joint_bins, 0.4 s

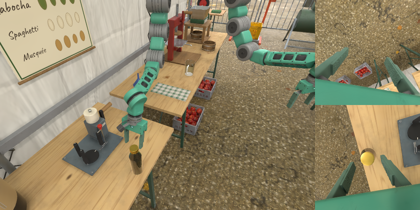R joints 26 -2 32 64 148 96 165, 484 -487 228, 19 -16 -97, -64 -76 -1, 70. L joints 19 18 11 79 128 138 109, 502 409 313, 0 0 -100, 0 -100 0, 104. Torso joints 532. Base. Camera 1023 -486 903, -75 17 -64, 23 97 -2

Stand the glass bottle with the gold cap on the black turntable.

129 136 118 118 134 113 135 147 128 128 128 128 128 128 128 255 128 128 128 128
